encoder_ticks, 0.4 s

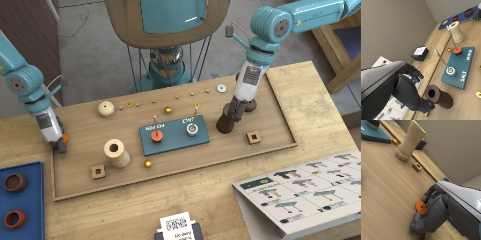R joints 6 86 -44 114 19 -26 66, 373 -414 8, 1 0 -100, 100 8 1, 20, tips 17 22 106, 17 71 107, 6 43 74. L joints 76 44 -78 125 49 -73 53, 445 97 175, 0 0 -100, -87 49 0, 63, tips 15 -8 124, 23 -86 126, 6 -86 125. Torso joints 340. Base. Camera 735 -155 819, -39 13 -91, 24 97 4
2116,3026,1546,3350,2267,1751,2802,20,17,22,106,17,71,107,6,43,74,2913,2543,1161,3469,2601,1218,2650,63,15,-8,124,23,-86,126,6,-86,125,340,0,0,2048

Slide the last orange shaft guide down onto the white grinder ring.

2117,3023,1544,3345,2270,1757,2794,15,17,26,105,18,65,106,6,43,71,2914,2543,1161,3469,2602,1218,2650,64,15,-7,124,23,-86,126,6,-86,125,340,0,0,2048
